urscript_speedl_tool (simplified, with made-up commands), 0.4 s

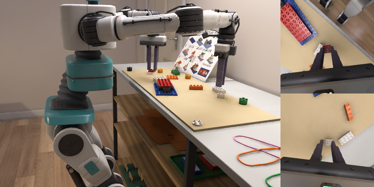R 345 269 1051, -1 100 0, 51 0 86, 29. L 66 262 1326, -1 100 1, -91 -1 42, 24. Base. Camera 1204, 0 29 96, 100 -1 0

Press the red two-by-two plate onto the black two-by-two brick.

right: speedl(in_tool([-0.019, 0.002, 0.004, -0.01, 0.00, -0.08]), a=5)
right: rq_move(196)
left: speedl(in_tool([0.221, -0.172, -0.004, -0.01, 0.01, -0.54]), a=5)
left: rq_move(228)
set_base([0.000, 0.000, 0.000])
